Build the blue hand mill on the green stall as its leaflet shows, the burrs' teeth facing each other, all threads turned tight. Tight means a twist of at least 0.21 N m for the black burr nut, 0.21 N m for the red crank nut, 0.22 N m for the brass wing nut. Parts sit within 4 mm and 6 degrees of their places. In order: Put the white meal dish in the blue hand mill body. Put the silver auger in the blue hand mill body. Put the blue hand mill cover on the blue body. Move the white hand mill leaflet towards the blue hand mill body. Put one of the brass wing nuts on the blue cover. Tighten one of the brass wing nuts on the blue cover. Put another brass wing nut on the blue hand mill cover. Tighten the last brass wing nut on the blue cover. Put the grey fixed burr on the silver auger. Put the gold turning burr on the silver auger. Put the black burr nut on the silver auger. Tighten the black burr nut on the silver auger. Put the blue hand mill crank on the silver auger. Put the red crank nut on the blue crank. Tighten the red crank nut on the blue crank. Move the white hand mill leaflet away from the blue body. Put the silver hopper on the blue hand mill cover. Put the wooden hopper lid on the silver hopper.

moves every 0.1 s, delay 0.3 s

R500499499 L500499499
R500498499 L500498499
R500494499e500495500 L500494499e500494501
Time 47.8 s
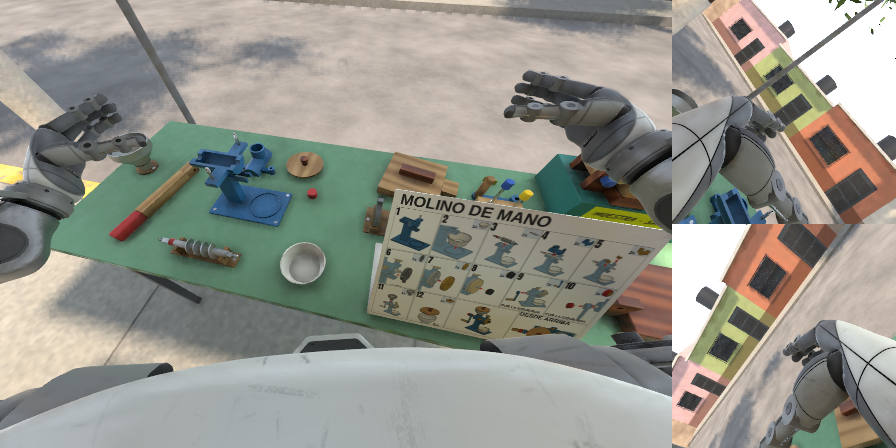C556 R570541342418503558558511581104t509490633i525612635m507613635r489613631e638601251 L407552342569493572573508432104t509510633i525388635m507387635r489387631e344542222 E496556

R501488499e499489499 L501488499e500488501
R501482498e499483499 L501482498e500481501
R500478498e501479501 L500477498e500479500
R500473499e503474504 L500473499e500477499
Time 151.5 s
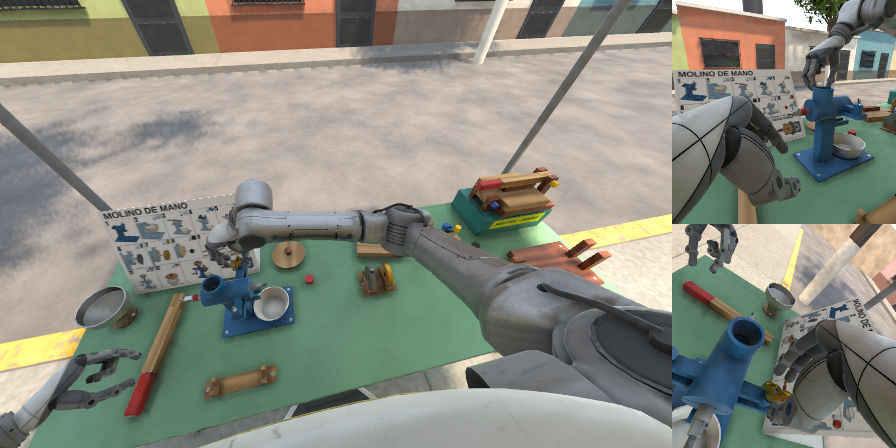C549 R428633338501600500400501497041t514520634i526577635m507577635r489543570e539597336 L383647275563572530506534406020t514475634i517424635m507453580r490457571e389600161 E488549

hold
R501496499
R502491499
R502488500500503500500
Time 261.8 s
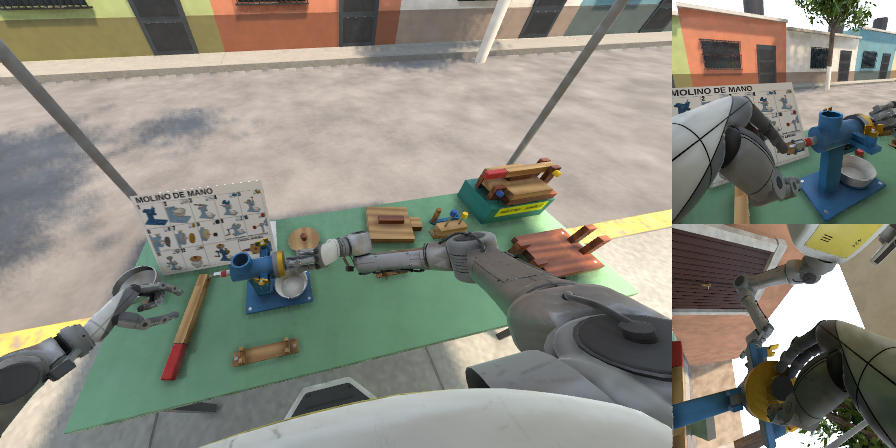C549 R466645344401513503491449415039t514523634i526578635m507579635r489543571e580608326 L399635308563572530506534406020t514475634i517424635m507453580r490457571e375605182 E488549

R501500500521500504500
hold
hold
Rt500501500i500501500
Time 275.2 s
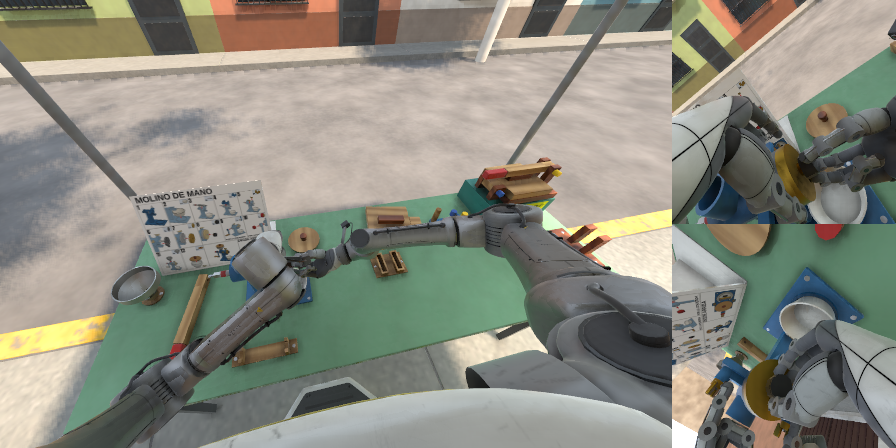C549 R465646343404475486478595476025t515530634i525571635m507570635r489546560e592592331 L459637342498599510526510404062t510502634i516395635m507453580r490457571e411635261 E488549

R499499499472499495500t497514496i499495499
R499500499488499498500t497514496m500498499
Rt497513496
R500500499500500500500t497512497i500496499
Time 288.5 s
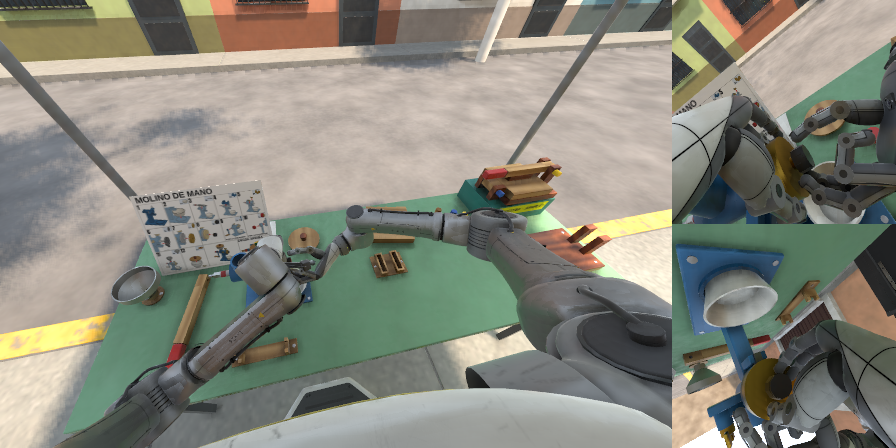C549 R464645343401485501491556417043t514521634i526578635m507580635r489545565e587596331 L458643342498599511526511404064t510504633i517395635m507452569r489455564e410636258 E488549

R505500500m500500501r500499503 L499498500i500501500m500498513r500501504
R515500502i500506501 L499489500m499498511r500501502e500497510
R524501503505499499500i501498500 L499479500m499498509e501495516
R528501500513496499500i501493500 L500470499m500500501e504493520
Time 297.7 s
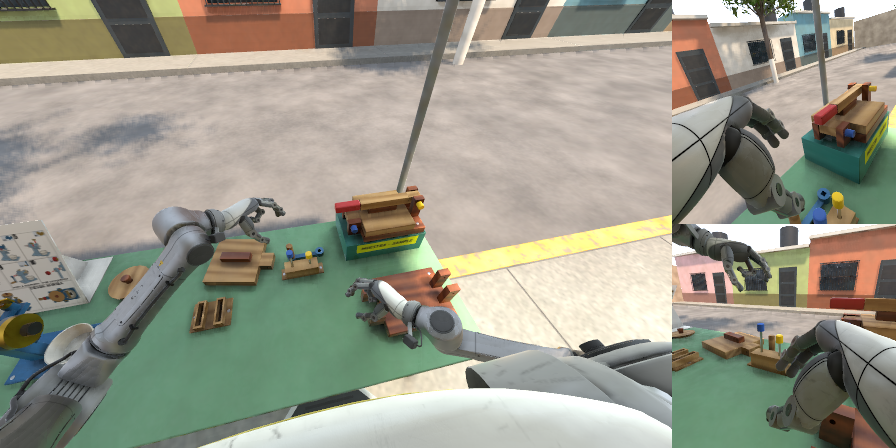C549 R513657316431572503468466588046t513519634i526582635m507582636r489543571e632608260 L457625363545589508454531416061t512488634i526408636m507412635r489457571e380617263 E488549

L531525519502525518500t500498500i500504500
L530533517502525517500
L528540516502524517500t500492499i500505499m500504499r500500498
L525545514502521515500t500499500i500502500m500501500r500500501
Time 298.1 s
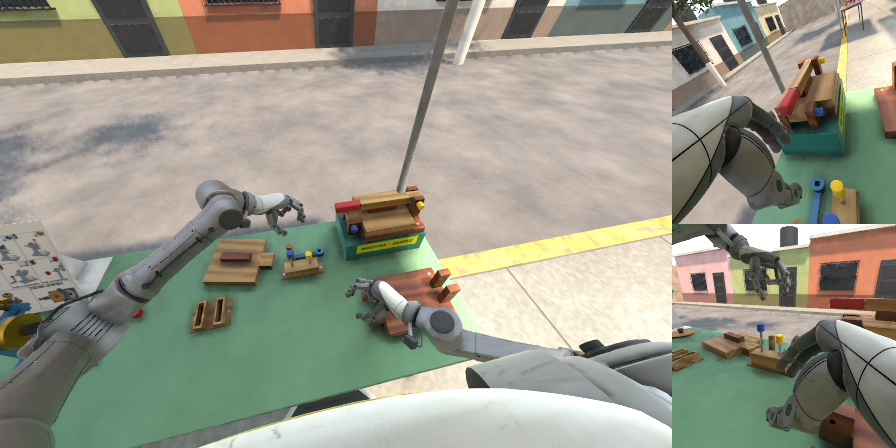C549 R513657316431572503468466588046t513519634i526582635m507582636r489543571e632608260 L468634370524597498424517437049t513482634i526415636m507418635r489457571e386606286 E488549

L523546512502518513500t500496500i500503500m500502500r499500500
L519547510501515511500t500503500i500499500m500498500r500500501
L516545508501513510500t500502500m500499500
L511536506502510507500i500499500
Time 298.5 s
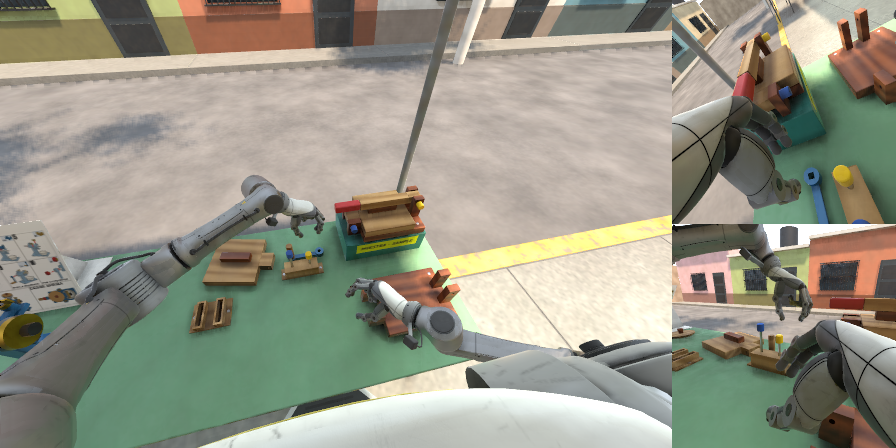C549 R513657316431572503468466589046t513519634i526582635m507582636r489543571e632608260 L478653376501600495406499465043t514478634i526419635m507420635r489457571e402601301 E488549

L507525503502506505500
L503513501501503503500
L501504499501501501500
hold
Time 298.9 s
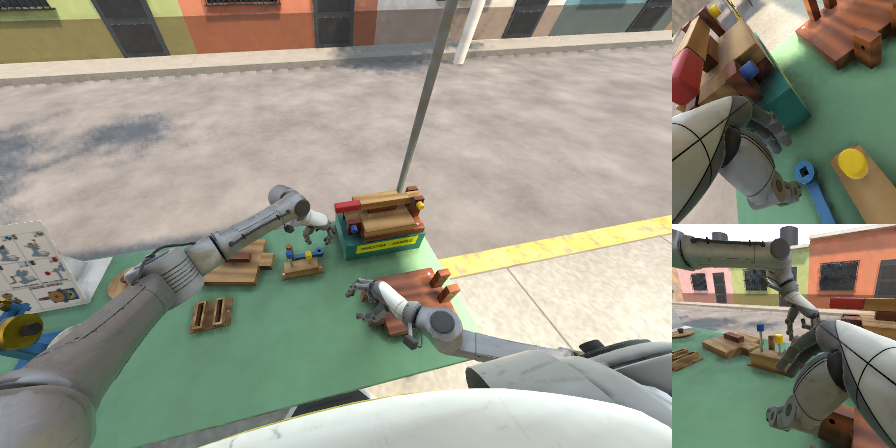C549 R513657316431572503468466588046t513519634i526582635m507582636r489543571e632608259 L482669380489599497403488479045t514480634i526418635m507419635r489457571e415601307 E488549

hold
L499508499
L498518499
L499522499
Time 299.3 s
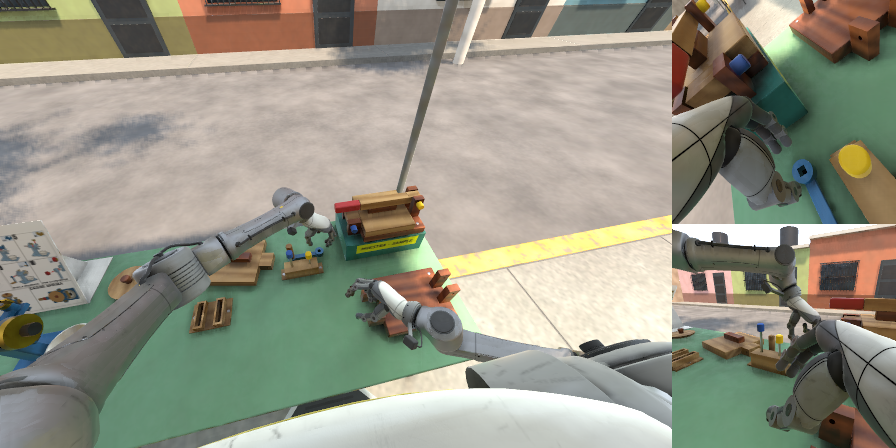C549 R513657316431572503468466588046t513519634i526582635m507582636r489543571e632608260 L483670380488599498403488480045t514480634i526418635m507419635r489457571e417601307 E488549

L499520499501500499500
L499518499
L499514498
L500507498
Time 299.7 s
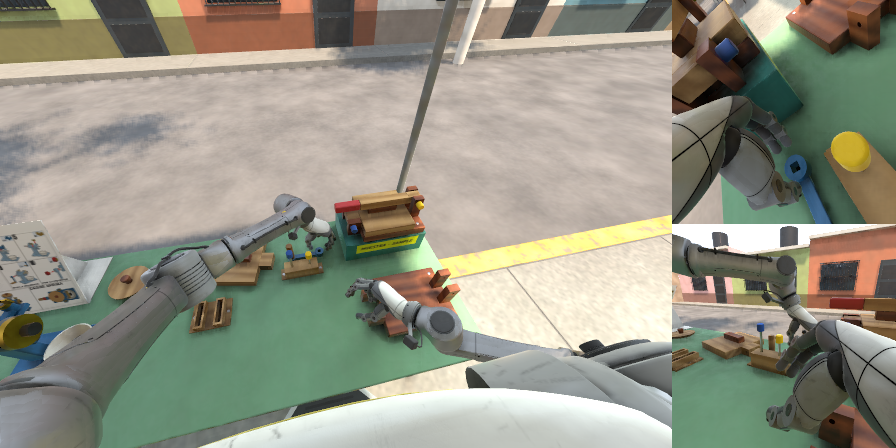C549 R513657316431572503468466588046t513519634i526582635m507582636r489543571e632608260 L482678380488599498403488480045t514480634i526418635m507419635r489457571e420604306 E488549

L499502499
hold
hold
hold
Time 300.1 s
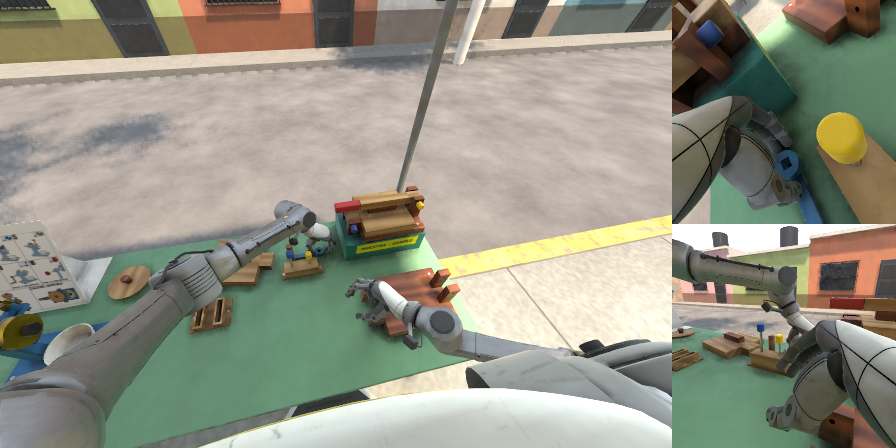C549 R513657316431572503468466588046t513519634i526582635m507582636r489543571e632608260 L482683380489599498403488480045t514480634i526418635m507419635r489457571e422605306 E488549

hold
Lt500497500i500503500m500503500
Lt501494500i500507500m500506500
Lt502491500i500510500m500509500
hold
Lt500492499i500503499m500503499r500500499
Lt501481495i499507497m500506497r500500497
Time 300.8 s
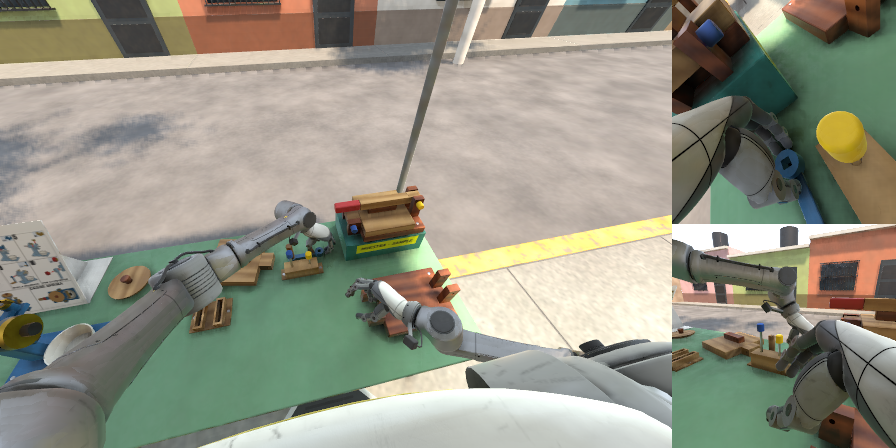C549 R513657316431572503468466588046t513519634i526582635m507582636r489543571e632608260 L482683380489599498403488480032t515474634i526426635m507426635r489457571e422605306 E488549

Lt503470490i498513496m500512495
Lt503470489i498515496m500513495r500500497
Lt503470489i498516496m499514495r500500497
Lt503470489i498517495m499515495r500500497
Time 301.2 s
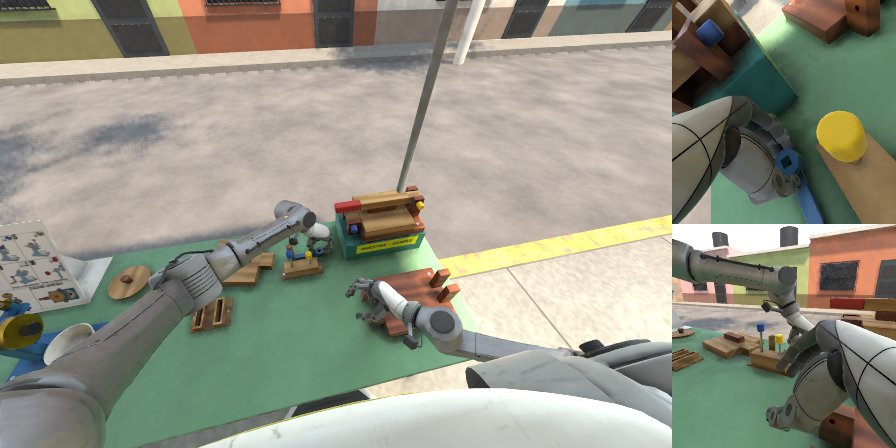C549 R513657316431572503468466588046t513519634i526582635m507582636r489543571e632608260 L482683380488599498403488480026t515470633i526428635m507428634r489457569e422605306 E488549

L499493498t503470489r500500497
L499483498t503470489i498515495m500513495r500499497
L495472500499498499500t502472490i498514496m500512495r500499497
L488463502498497497500t502473491i498513496m500511496r500499497
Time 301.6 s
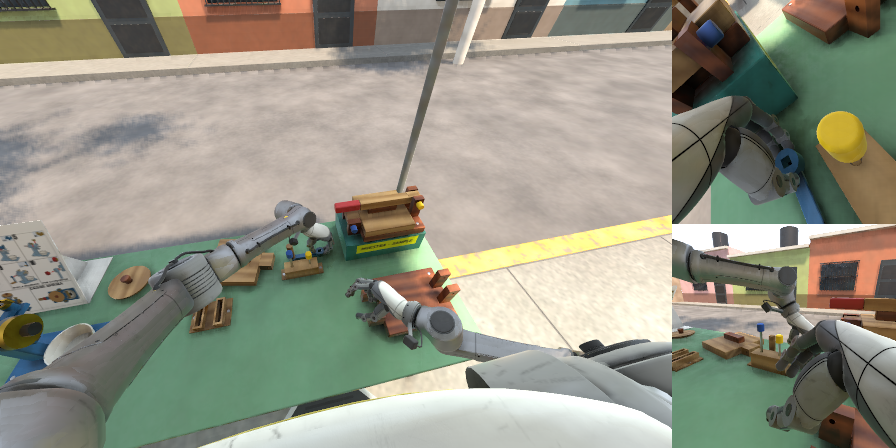C549 R513657316431572503468466588046t513519634i526582635m507582636r489543571e632608259 L482681380489599498403489480026t515471634i526429635m506429634r489456565e421605305 E488549

L477459503496495495500t502475492i498512497m500510496
L467458502493493492500t502476493i498511497r500499498
L463457499492491489500t501477493m500509497
L464455494491490488500t501478493i498510497r500498499e463488491
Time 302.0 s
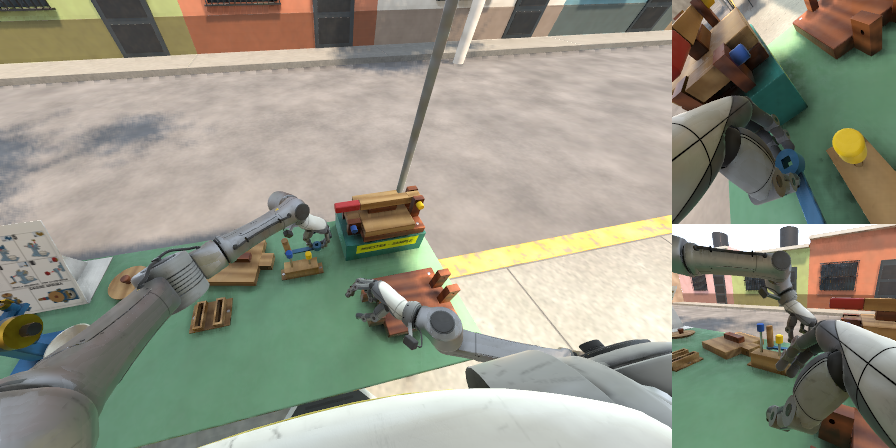C549 R513657316431572503468466588046t513519634i526582635m507582636r489543571e632608259 L478668381493600495403492476026t515471634i526429635m507429634r489455562e412602305 E488549

L467455486490489488500t501478493m500508497e462491486
L469456480490488487500t501478493e461495480
L471460473489487485500t501478493e461500472
L473464466488486484500t501477493
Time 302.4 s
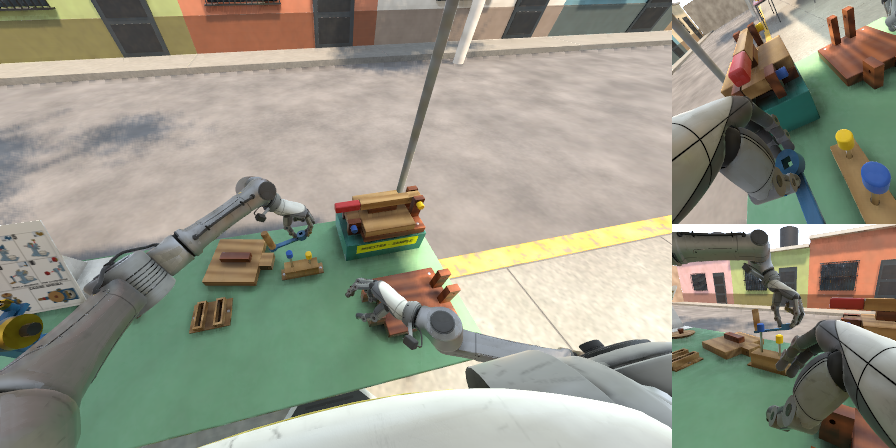C549 R513657316431572503468466588046t513519634i526582635m507582636r489543571e632608259 L464650378512598484407505463026t515471634i526429635m507429634r489453560e396598300 E488549

L475472459487485482500t501477493m499509497
L477483452486484481500t502477492
L480494448485484480500t502477492
L484504446485484480500t502477492
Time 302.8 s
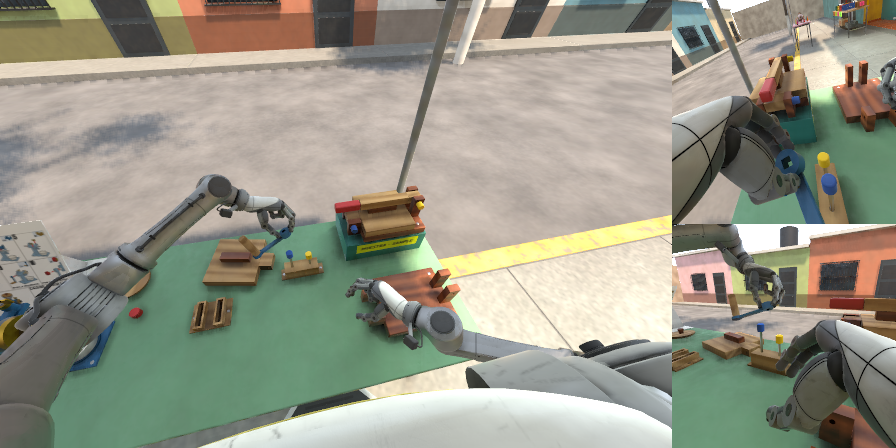C549 R513657316431572503468466588046t513519634i526582635m507582636r489543571e632608259 L454635364537589475420518443026t515471634i526429635m507429634r489453560e379600284 E488549

L487513446485484480500t502475492i498511497
L490519446486484481500t502475492i498512497m500510497
L492522447487485482500t502474492
L494524447487486483500t502475492
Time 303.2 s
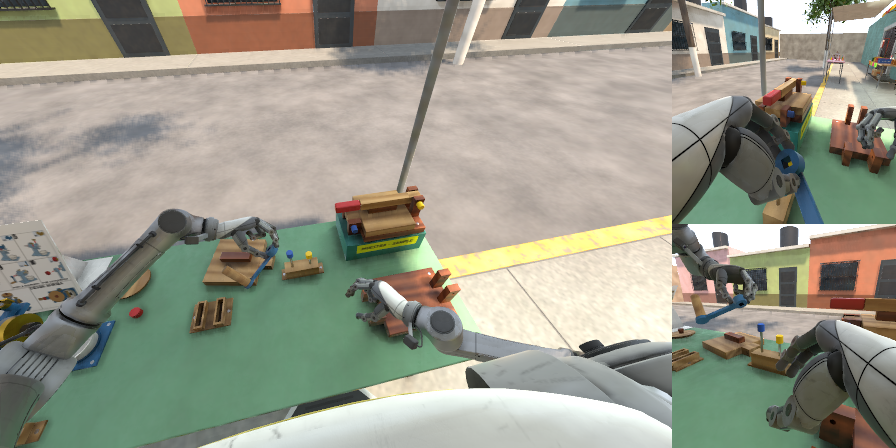C549 R513657316431572503468466588046t513519634i526582635m507582636r489543571e632608260 L449636343567569472442525422026t515471634i526429635m506429634r489453560e370609256 E488549

L495525447487486483500t501475492e508513433
L496525447488486482500t501476492m500509496e514511433
L495524447488486482500t501477493i497511497m500509497
L495523446487485482500t501478493
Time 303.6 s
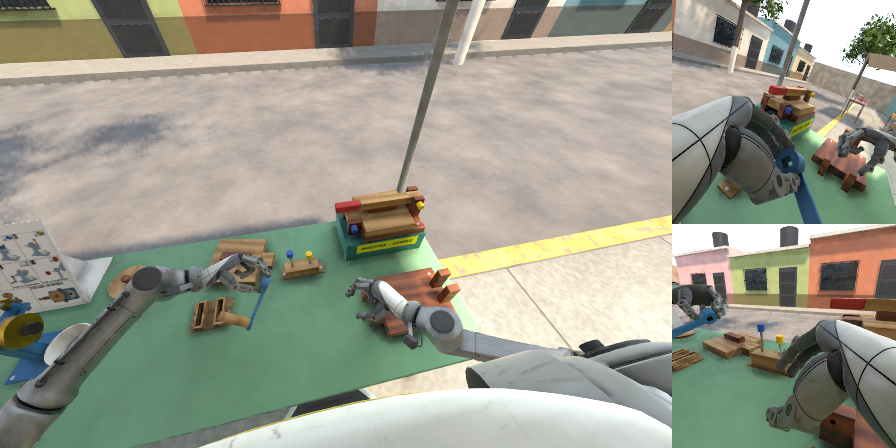C549 R513657316431572503468466588046t513519634i526582635m507582636r489543571e632608260 L446645321587545479467521408026t515471634i526429635m506429635r489453560e371617226 E488549

L492521447487485482500t501478493i498510497m500508497
L488518449487486482500t501478493
L487514458489488484500t501478494
L488510470492491488500t501478493m500509497
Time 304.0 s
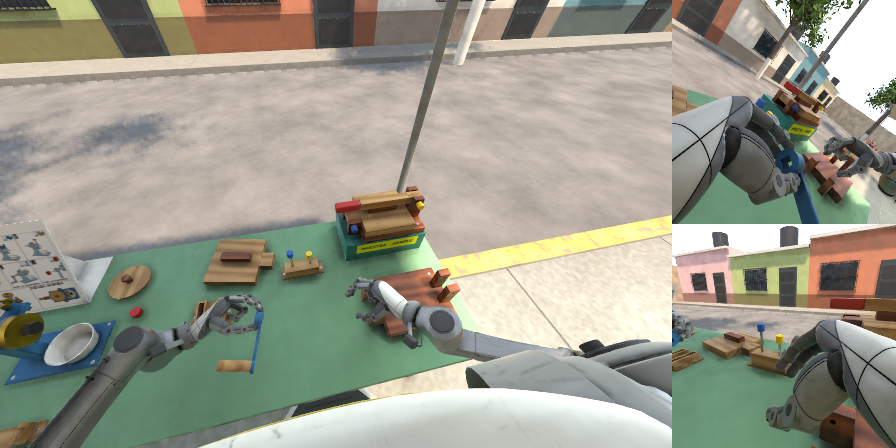C549 R513657317431572503468466588046t513519634i526582635m507582636r489543571e632608260 L444653300598518495494510401026t515471634i526428635m506429635r489453560e381620196 E488549

L492507482495495493500t501478493
Lt501478493
L500500498t501478493i497511497
L500499500t501478493m500510496
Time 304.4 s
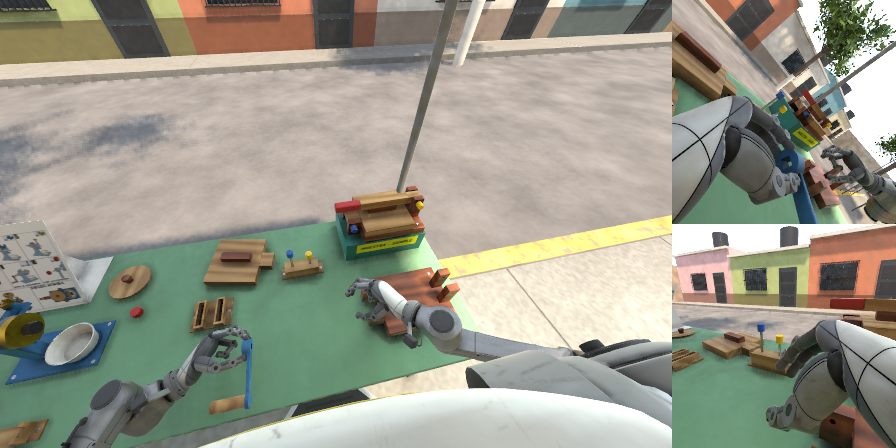C549 R513657317431572503468466588046t513519634i526582635m507582636r489543571e632608261 L439658287600501509509498400026t515471634i526428635m507428635r489453560e391619181 E488549

L500499499499500500500t501478493
Lt501478493
Lt501477493
Lt501477493 B500501500
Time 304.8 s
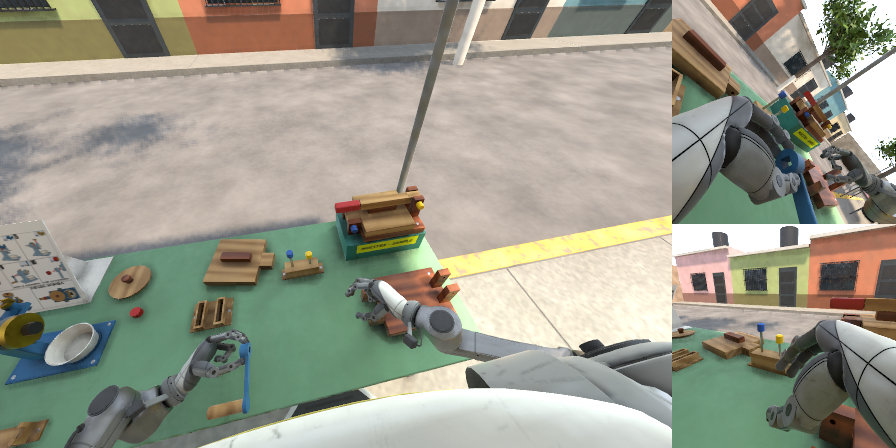C549 R513657317431572503468466588046t513519634i526582635m507582636r489543571e632608261 L439658287600500509509497400026t515471634i526428635m507429635r489453560e391619180 E488549

Lt501477493 B499506500
Lt501477493 B499513500
Lt501477493 B498521500
L497500499499500499500t501477493 B497528500
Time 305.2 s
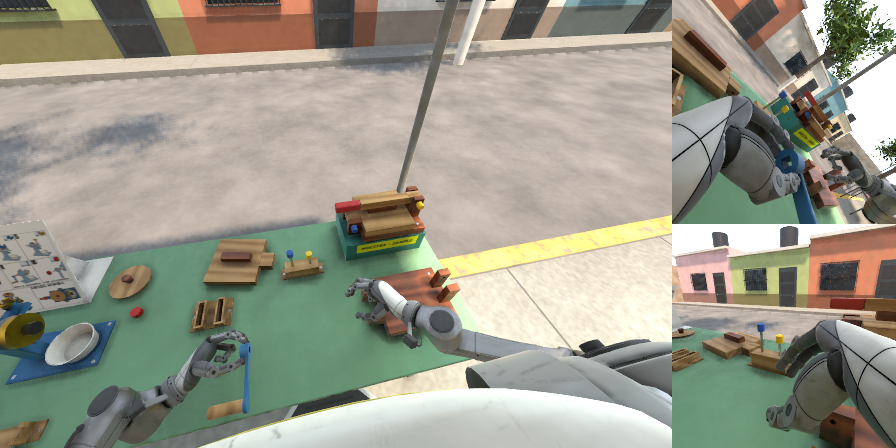C549 R512658317430572503468466589046t513519634i526582635m507582636r489543571e632608261 L438658286600500509509497400026t515471634i526428635m507429635r489453560e391619180 E488549

Lt501477493 B497534500
Lt501477493 B497540500
L500499499t501477493 B496546501
Lt501477493 B495552501
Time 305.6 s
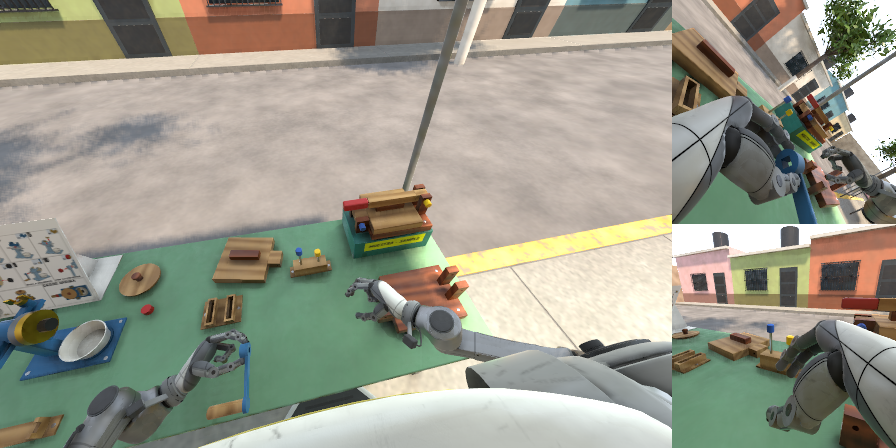C549 R512657317431572503468466588046t513519634i526582635m507582636r489543571e634608261 L439658287600500509509497400026t515471634i526428635m507429635r489453560e393619181 E488549

Lt501477493 B494557501
Lt501477493 B494561500
Lt501477493 B494564500
Lt500477493 B493568501
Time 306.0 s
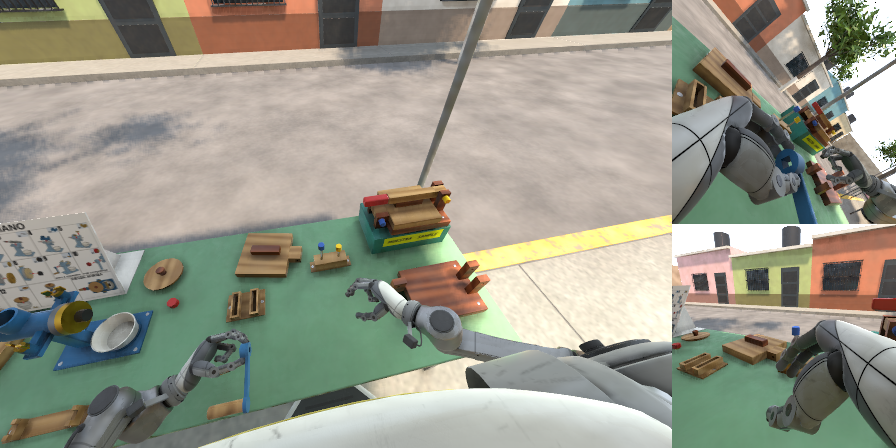C549 R512657317431572503468466588046t513519634i526582635m507582636r489543571e631608260 L439658287600500509509497400026t515471634i526428635m507429635r489453560e390619180 E488549

Lt500477493 B493571501
Lt500477493 B493573501
Lt500477493 B493574500
Lt500477493 B493574500
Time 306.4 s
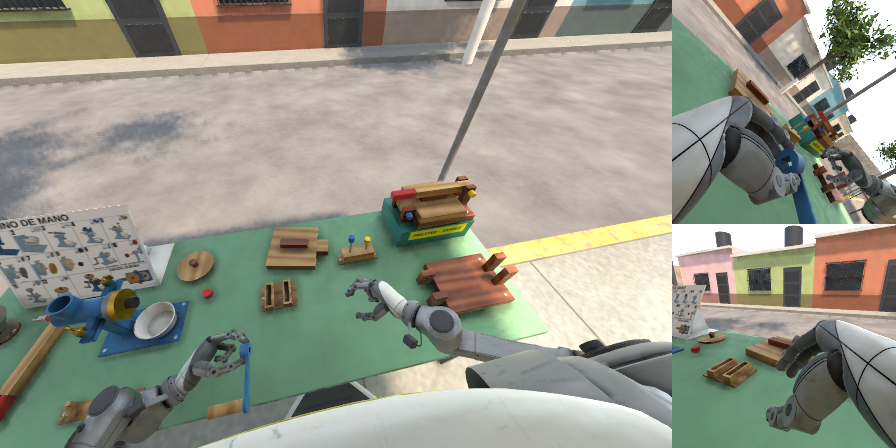C549 R513657317431572503468466588046t513519634i526582635m507582636r489543571e632608261 L439658287600500509509497400026t515471634i526428635m507429635r489453560e391619180 E488549

Lt500477493 B493574501
Lt500477493 B493573501
Lt500477493 B493571501
Lt500477493i498511497 B493569501
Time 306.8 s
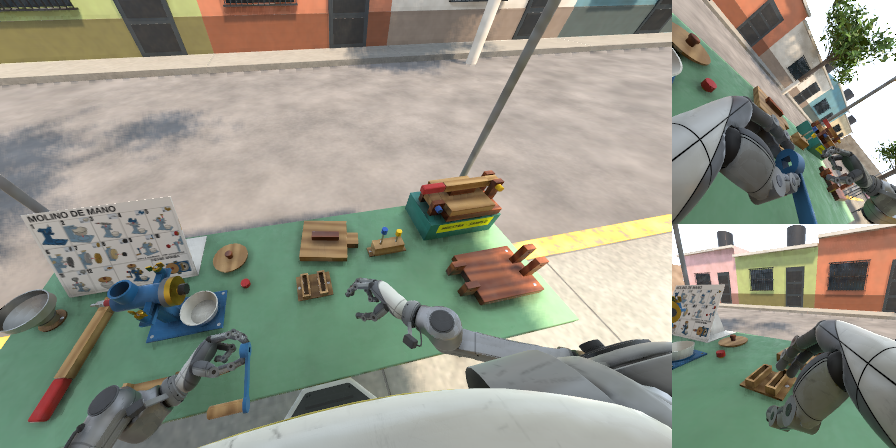C549 R513657317431572503468466588046t513519634i526582635m507582636r489543571e636608262 L439658287600500509509497400026t515471634i526428635m507429635r489453560e395619182 E488549

Lt500477493 B494566501
Lt500477493 B494562500
Lt500477493 B494558500
Lt500477493 B495553500
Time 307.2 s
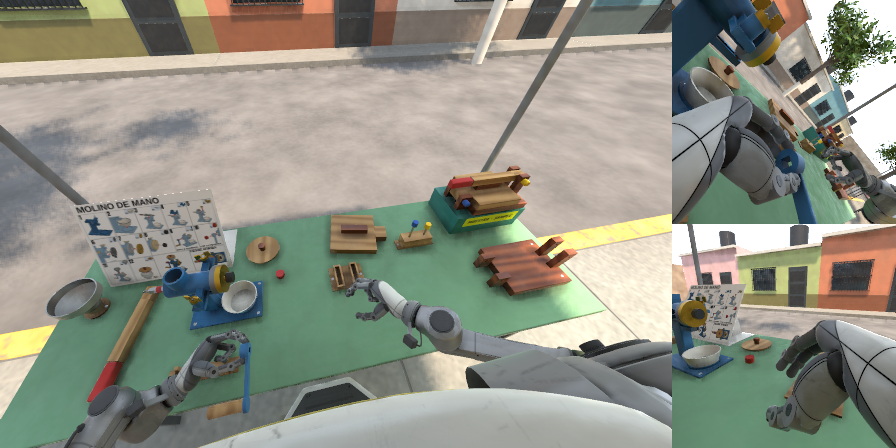C549 R513657317431572503468466588046t513519634i526582635m507582636r489543571e636608262 L439658287600500509509497400026t515471634i526428635m507429635r489453560e395619182 E488549

Lt500477493 B496548501
Lt500478493 B496542501
Lt500478493 B496536500
Lt500477493 B497529500
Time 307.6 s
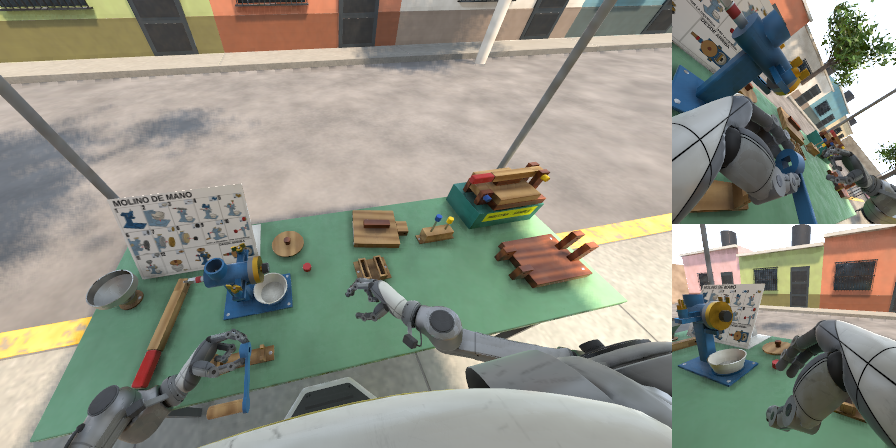C549 R513657317431572503468466588046t513519634i526582635m507582636r489543571e635608262 L439658287600500509509497400026t515471634i526428635m507429635r489453560e394619181 E488549

Lt500477493 B498523500
Lt500477493 B499516500
Lt500477493 B499508500
Lt500477493
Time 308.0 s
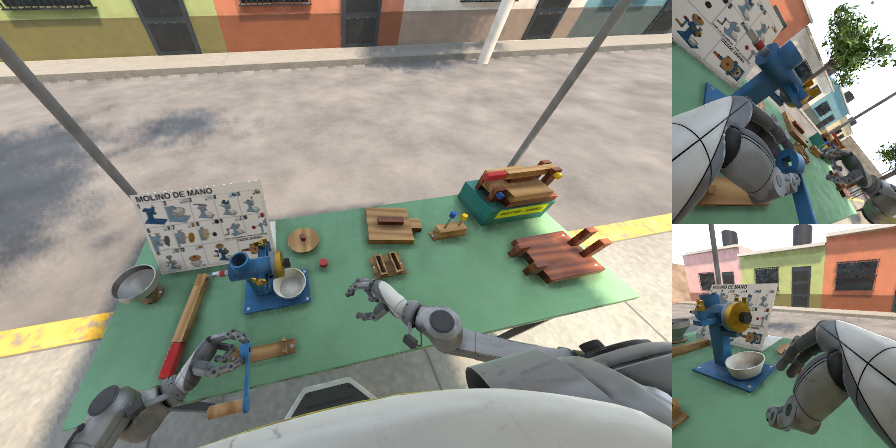C549 R513657317431572503468466588046t513519634i526582635m507582636r489543571e633608261 L439658287600499509509497400026t515471634i526428635m507429635r489453560e392619181 E488549

Lt500477493
Lt500477493
Lt500478493
Lt500478493
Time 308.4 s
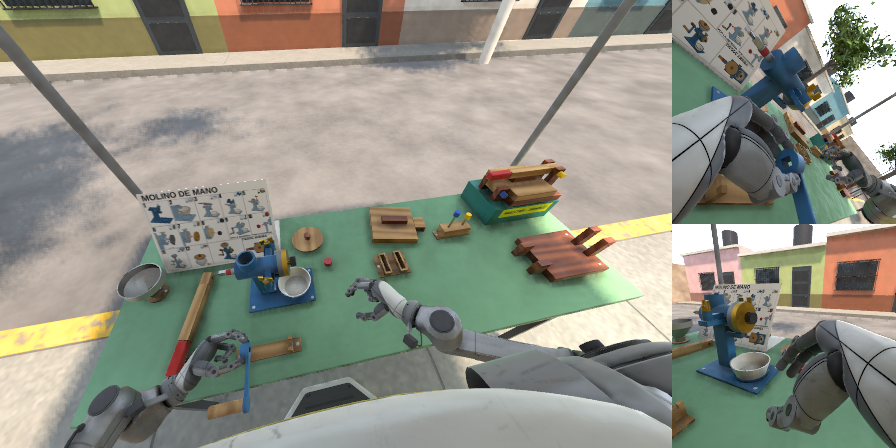C549 R513657317431572503468466588046t513519634i526582635m507582636r489543571e632608261 L439658287600500509509497400026t515471634i526428635m507429635r489453560e391619180 E488549

Lt500477493
Lt500477493
Lt500477493
Lt500477493
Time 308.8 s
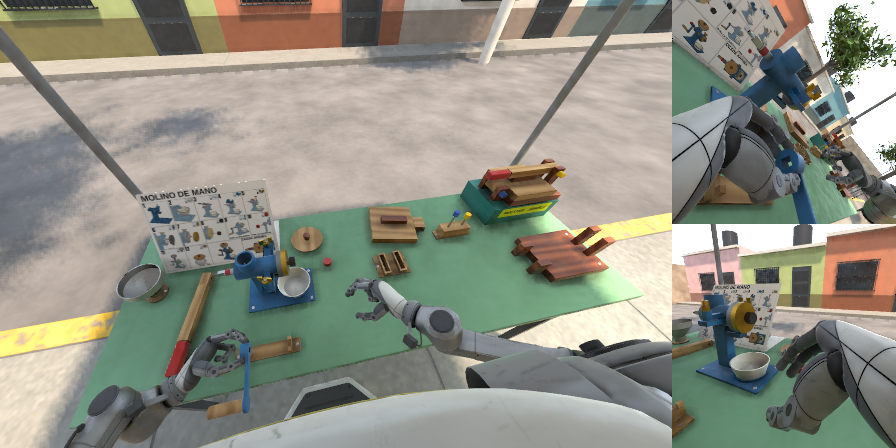C549 R513657317431572503468466588046t513519634i526582635m507582636r489543571e632608261 L439658287600500509509497400026t515471634i526428635m507429635r489453560e391619180 E488549

Lt500477493
L499499500t500477493
L493497505t500477493
L485494512t500478493
L474490519t500477493
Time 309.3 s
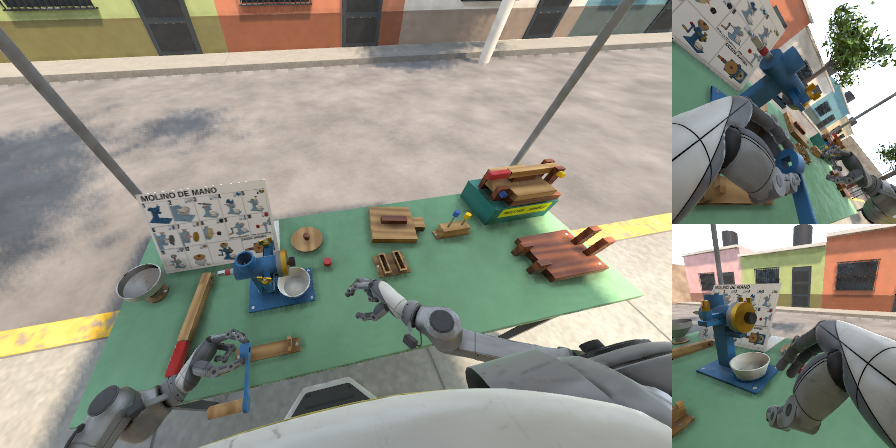C549 R513657317431572503468466588046t513519634i526582635m507582636r489543571e632608261 L439658287600500509509497400026t515471634i526428635m507429635r489453560e391619180 E488549

L466487523500501500500t500477493
L461485524t500477493
L459484524t500477493
L460484526t500477493e479494526
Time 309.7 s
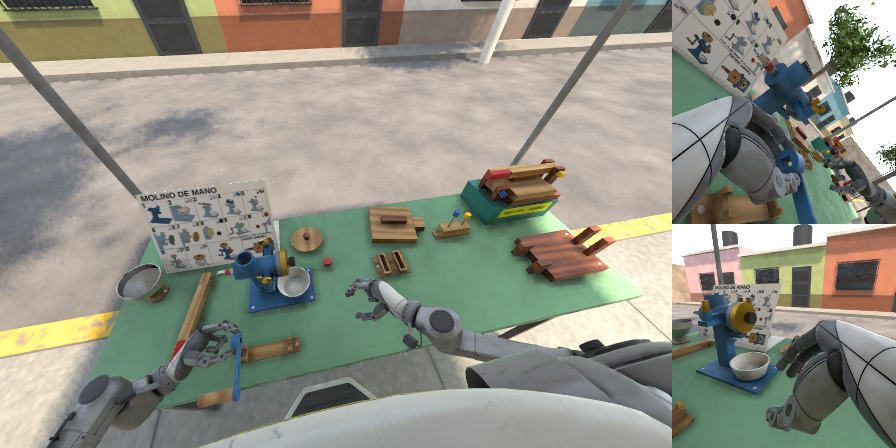C549 R513657317431572503468466588046t513519634i526582635m507582636r489543571e632608261 L429654294600500508508497400026t515471634i526428635m507429635r489453560e386619187 E488549

L462485528t500477493e479495529
L464488532t500477493e482497533
L466491535t500477493e485499537
L469493538t500477493e488500541
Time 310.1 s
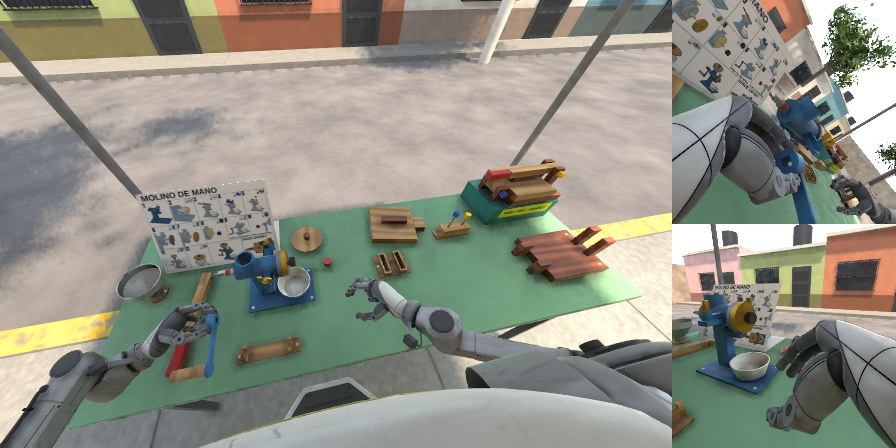C549 R513657317431572503468466588046t513519634i526582635m507582636r489543571e632608261 L410648307600500508508497400026t515471634i526428635m507429635r489453560e377617197 E488549

L472495539t500478493e490501544
L479497537t500478493e492501542
L488498533t500477493
L502499521t500477493
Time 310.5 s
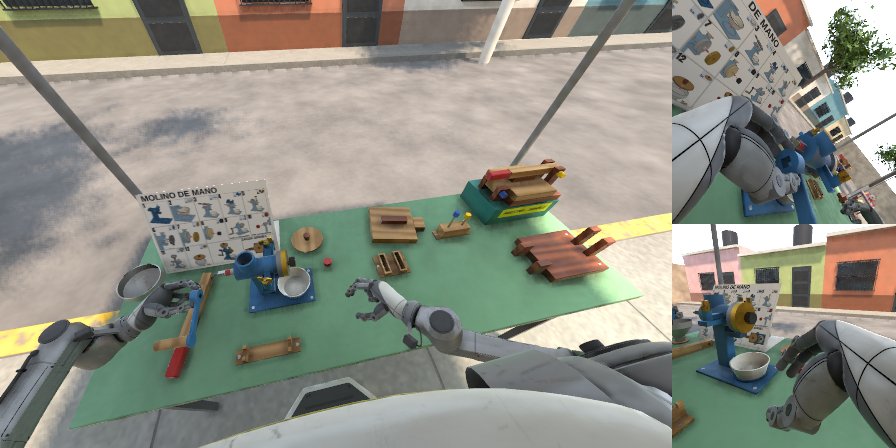C549 R513658317431572503468466588046t513519634i526582635m507582636r489543571e632608260 L398646321600499507507497400026t515471634i526428635m507429635r489453560e372617214 E488549

L512499509t500477493
L512499501t500477493
L505498499t500477493
Lt499477493
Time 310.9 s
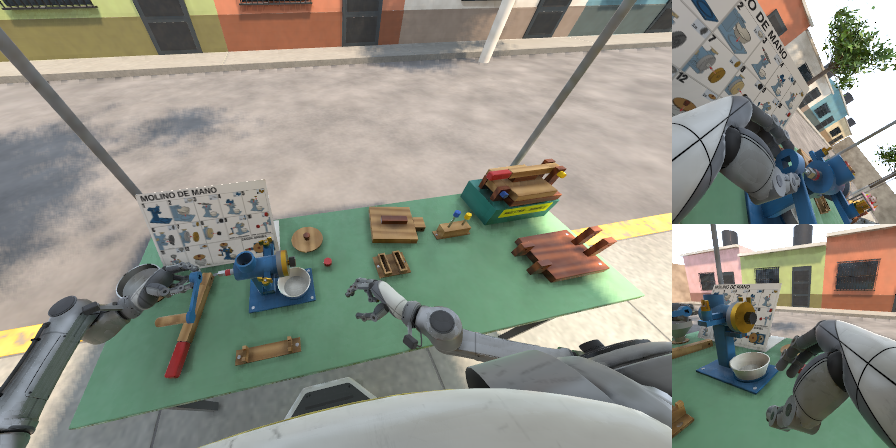C549 R513657316431572503468466588046t513519634i526582635m507582636r489543571e633608260 L397646331600499507507497400026t515471634i526428635m507429635r489453560e372618223 E488549

Lt499477493
L501499499498501500500t499477493
L506499500492500498500t499477493
L511499501486500496500t499477493
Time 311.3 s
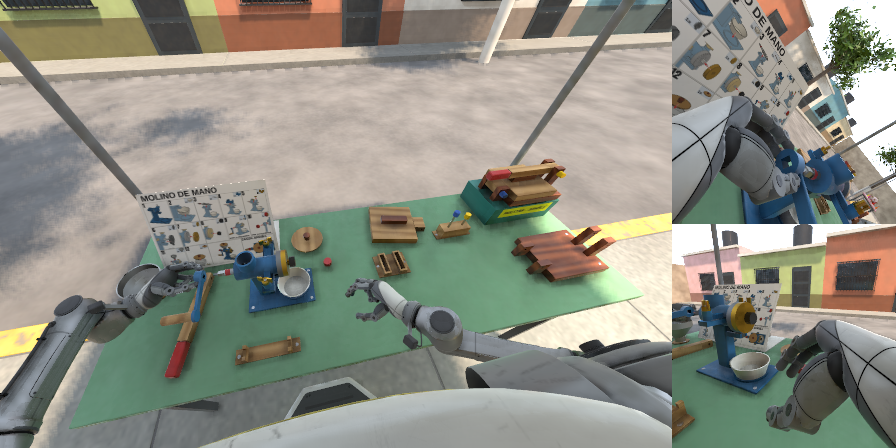C549 R513657316431572503468466588046t513519634i526582635m507582636r489543571e632608260 L398646331600500508508497400026t515471634i526428635m507429635r489453560e372618223 E488549

L513500501482499494500t499477493
L513499501482499494500t499477493
L514499501486500496500t499478493
L515499501491500498500t499478493
